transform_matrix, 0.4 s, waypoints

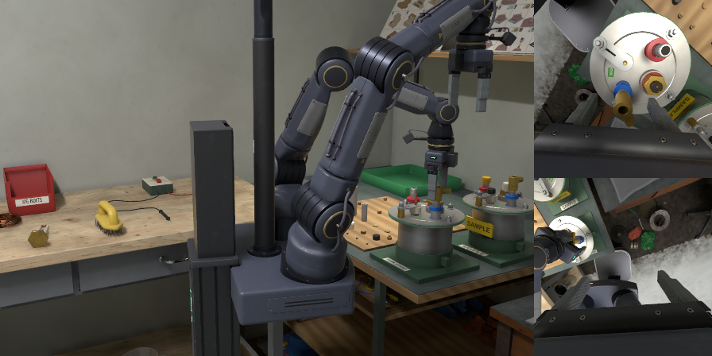R 413 -163 495, 0 0 -100, 0 -100 0, 110. L 458 27 230, 0 0 -100, 70 72 0, 80. Base. Camera -293 -1360 655, 19 95 -25, 98 -20 -1
right matrix: 1.000 -0.001 -0.002 0.413 -0.001 -1.000 0.000 -0.163 -0.002 0.000 -1.000 0.495; gripper: 0.110
left matrix: -0.718 0.696 0.003 0.458 0.696 0.718 0.003 0.027 0.000 0.004 -1.000 0.230; gripper: 0.080
base: 0.000 0.000 0.000

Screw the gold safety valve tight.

right matrix: 1.000 -0.001 -0.002 0.413 -0.001 -1.000 -0.001 -0.163 -0.002 0.001 -1.000 0.495
left matrix: -0.787 0.617 0.002 0.458 0.617 0.787 0.004 0.027 0.001 0.004 -1.000 0.230
base: 0.000 0.001 0.000
